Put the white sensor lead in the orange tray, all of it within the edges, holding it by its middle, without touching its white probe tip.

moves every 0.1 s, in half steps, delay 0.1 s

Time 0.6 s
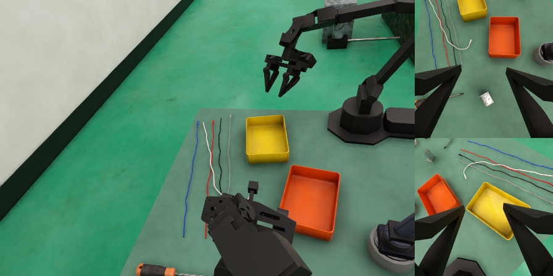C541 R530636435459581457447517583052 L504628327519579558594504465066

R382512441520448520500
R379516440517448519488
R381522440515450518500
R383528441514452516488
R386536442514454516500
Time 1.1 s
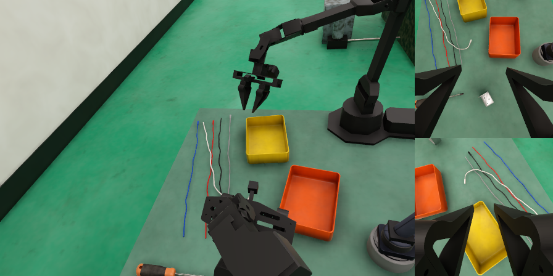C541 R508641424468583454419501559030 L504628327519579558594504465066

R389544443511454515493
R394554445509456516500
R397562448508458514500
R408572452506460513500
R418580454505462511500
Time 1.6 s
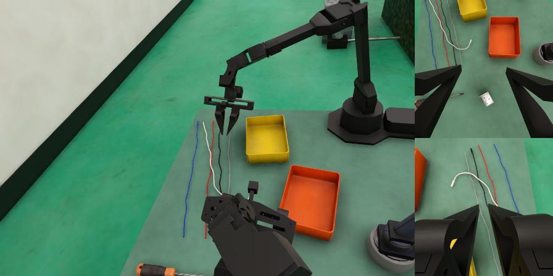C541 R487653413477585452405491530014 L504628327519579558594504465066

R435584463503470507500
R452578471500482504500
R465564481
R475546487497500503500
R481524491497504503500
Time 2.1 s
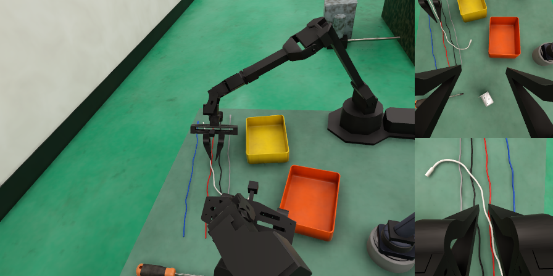C541 R476672407485586451401488511014 L504628327519579558594504465066

hold
hold
hold
R493488494
R493496494
R492510493
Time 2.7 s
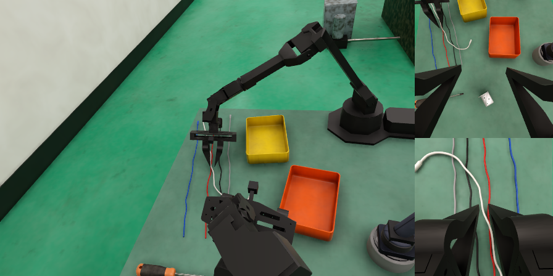C541 R475677407484585451401489513014 L504628327519579558594504465066

R493526494
R495540494
R498540495
R498536495
R498524495
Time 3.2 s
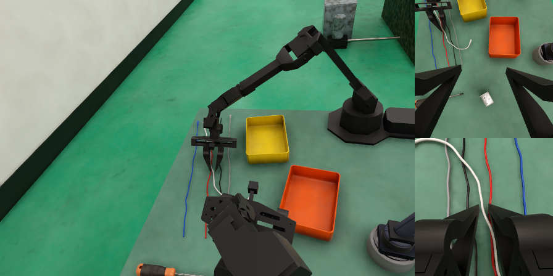C541 R474684406483585451401488512014 L504628327519579558594504465066

R498516495
hold
hold
R498502495501500502486
hold
hold
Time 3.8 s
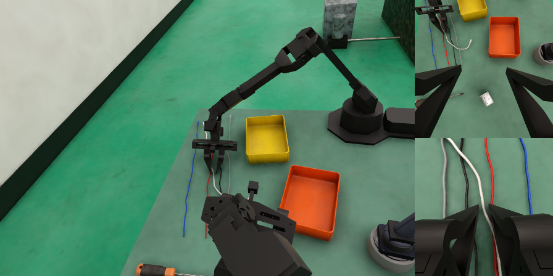C541 R474687406483585450402488513014 L504628327519579558594504465066

hold
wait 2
R497492497
R498478496
R501450497
R506416499
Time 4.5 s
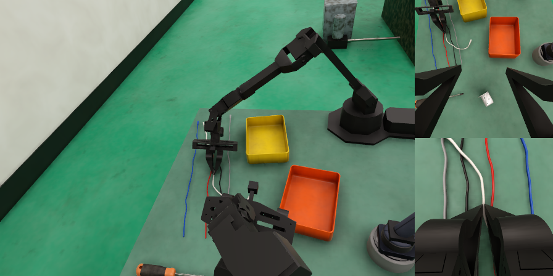C541 R474687406483585450402489513002 L504628327519579558594504465066

R509376500499496503500
R507338501
R506322504500496504500
R510316507500496504500
R512322508502486510500
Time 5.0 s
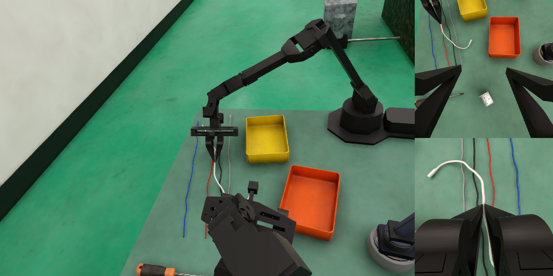C541 R478669406489586450401494512002 L504628327519579558594504465066

R514332507505470520500
R516342506507452530500
R520350504507440536500
R523354503506434539500
R527354501505434540500
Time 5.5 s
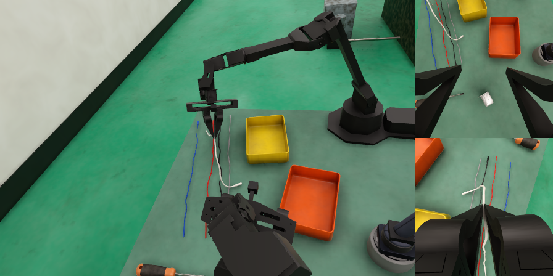C541 R482645407494587451403484484002 L504628327519579558594504465066

R532356499505432540500
R536356497505432540500
R539358494505432540500
R545360488503432540500
R550364484503432540500
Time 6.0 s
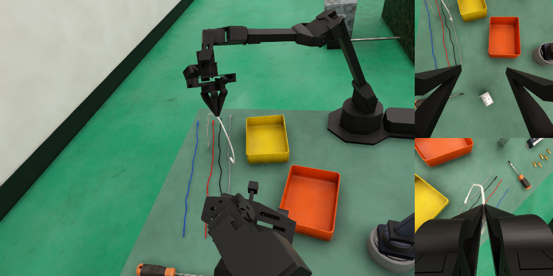C541 R487625407498588452427466441002 L504628327519579558594504465066

R558368483502430539500
R564374478500430539500
R573384472499430538500
R578396465499430538500
R587402459499430538500
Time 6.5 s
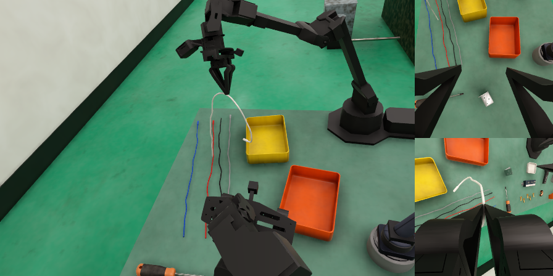C541 R496606403502588453472456415002 L504628327519579558594504465066

R594412451498428538500
R598426445497428537500
R600442440497428537500
R599460438496430535500
R597472437496432535500
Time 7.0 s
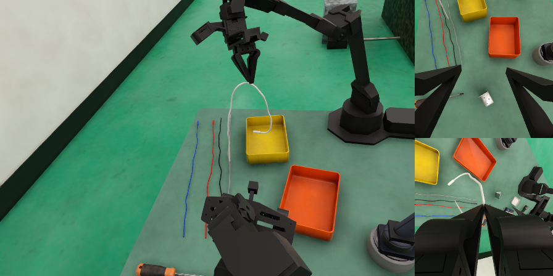C541 R512596393507589455527455415002 L504628327519579558594504465066

R595480438495434537500
R593486438493434538500
R592490437492434541500
R588492438493444534500
R585494440495464524500
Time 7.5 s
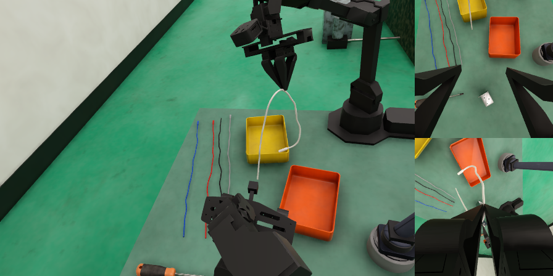C541 R529596380508589456572464441002 L504628327519579558594504465066

R575494448496482515500
R564492458
R550490471
R537488481
R526486490
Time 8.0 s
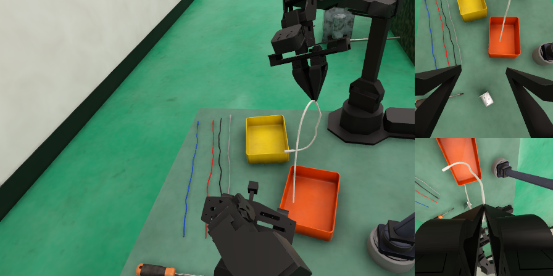C541 R542598370508590456581469450002 L504628327519579558594504465066

hold
hold
hold
R508480503
hold
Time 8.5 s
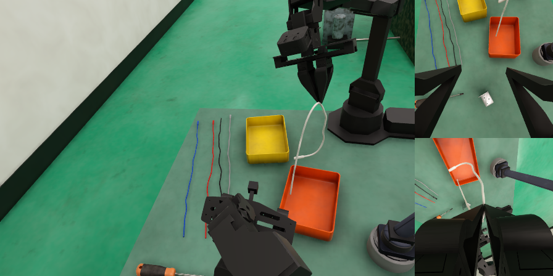C541 R543599369508590456581469450002 L504628327519579558594504465066

hold
hold
hold
hold
hold
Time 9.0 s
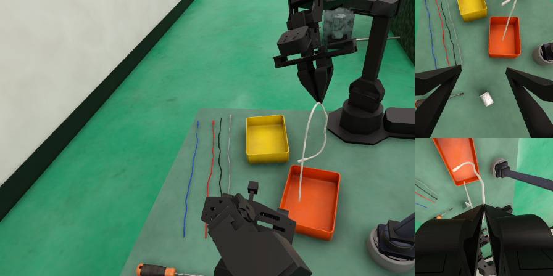C541 R543599369508590456581469450002 L504628327519579558594504465066

hold
hold
hold
hold
hold
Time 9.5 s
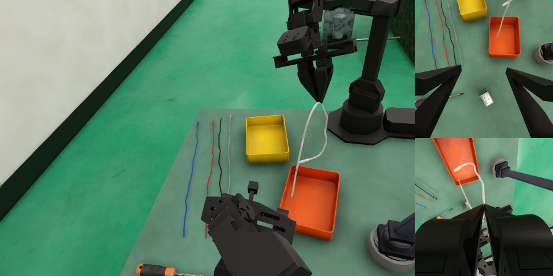C541 R543599369508590456581469450002 L504628327519579558594504465066

hold
hold
hold
hold
hold
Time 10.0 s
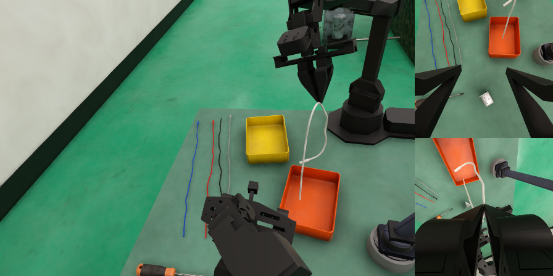C541 R543599369507590456581469450002 L504628327519579558594504465066

hold
hold
hold
hold
hold
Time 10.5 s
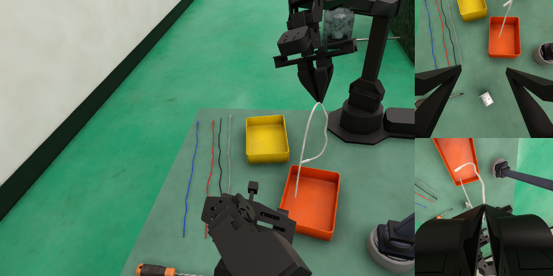C541 R543599369507590456581469450002 L504628327519579558594504465066

hold
hold
hold
R513486509495492509500
R519490518495484513500
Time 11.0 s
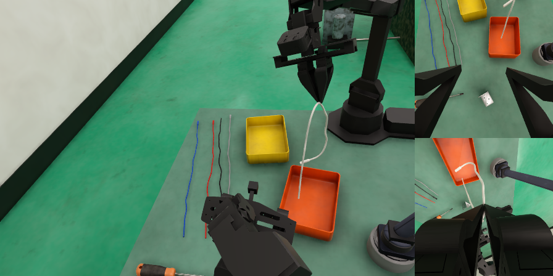C541 R543599369507590456581469450002 L504628327519579558594504465066

R524494529494472520500
R527494536494466525500
R528498542494462527500
R528504542494462527500
R528512542494462527500
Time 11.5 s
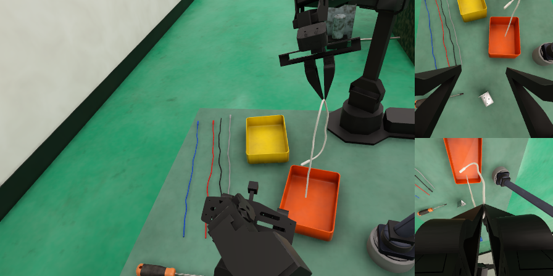C541 R547601374507590456593479470002 L504628327519579558594504465066

R527516540494462527500
R526518539494462527500
R525520535494462527500
R523524531494462527500
R521528523494462527500
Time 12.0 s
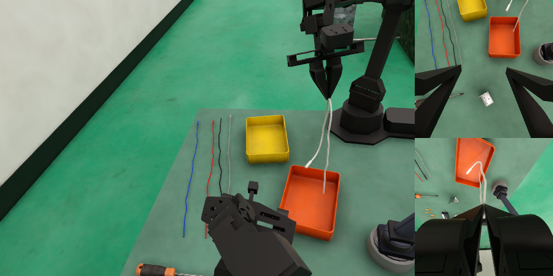C541 R552607381505590456600495500002 L504628327519579558594504465066

R516536510496464526500
R506546493495470524500
R493556466495484518500
R479560439495498509500
R469558422496512500500
